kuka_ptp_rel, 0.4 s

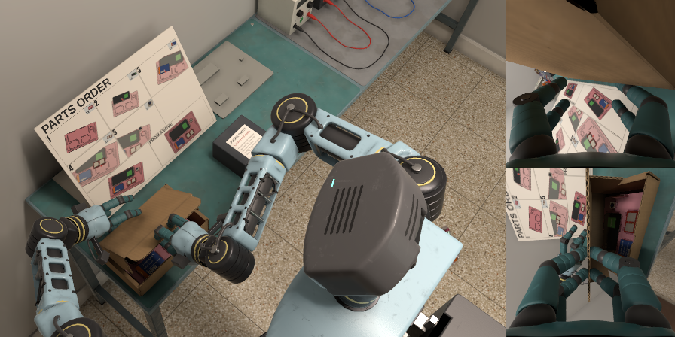R joints 73 13 -104 119 20 -101 -72, 426 20 188, 77 -1 -64, -64 0 -77, 0, tips 18 -9 130, 19 4 130, -19 4 130, -19 -9 131. L joints 67 19 -92 44 137 -56 -118, 578 28 91, -1 -77 -64, 44 57 -69, 66, tips 18 41 131, 19 -41 131, -19 -41 131, -19 41 131. Torso joints 772. Base. Camera 43 306 1247, 28 -43 -86, -77 -64 6

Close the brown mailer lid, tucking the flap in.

R: PTP_REL {A1 -1.91, A2 -6.01, A3 -13.34, A4 -3.86, A5 -19.19, A6 -7.09, A7 8.86}
L: PTP_REL {A1 -0.05, A2 0.07, A3 0.02, A4 0.05, A5 -0.02, A6 -0.02, A7 -0.01}
